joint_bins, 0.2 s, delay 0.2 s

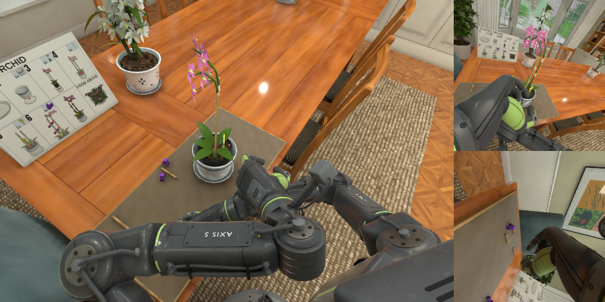R joints 43 33 -58 128 43 -55 -52, 425 28 892, 78 25 -57, -34 94 -5, 13, tips 15 26 124, 16 65 125, 6 43 74, -10 40 66, -21 39 59. L joints 95 0 -66 129 44 -109 150, 335 -144 1124, 26 -78 -57, -94 -33 1, 10, tips 18 -30 106, 18 -65 108, 6 -43 74, -10 -40 66, -22 -38 59. Torso joints 339. Base. Camera 175 144 1573, 43 -42 -80, -63 -77 7

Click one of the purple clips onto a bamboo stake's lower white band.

129 105 124 114 126 109 151 35 128 128 128 128 128 128 128 128 128 128 128 128 128 128 128 128 128 128 128 128 128 128 24 128 128 128 128 128 128 128 128 128 128 128 128 128 128 128 128 128 128 128
